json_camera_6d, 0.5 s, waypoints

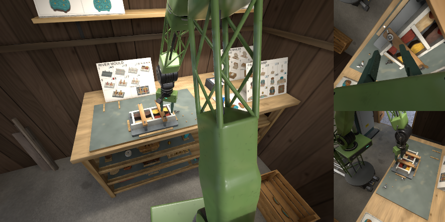R 0 -1 820, 0 74 67, -97 -16 18, 50. Base. Camera 1534, 0 -74 -67
{"arm": {"position": [0.000, -0.001, 0.820], "rotation": [-0.240, 0.650, -0.721, -0.971, -0.160, 0.179], "gripper": 0.050}, "base": [0.000, 0.000, 0.000]}

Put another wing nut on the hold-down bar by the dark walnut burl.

{"arm": {"position": [0.021, -0.024, 0.847], "rotation": [0.494, 0.581, -0.647, -0.870, 0.330, -0.367], "gripper": 0.050}, "base": [0.000, 0.000, 0.000]}
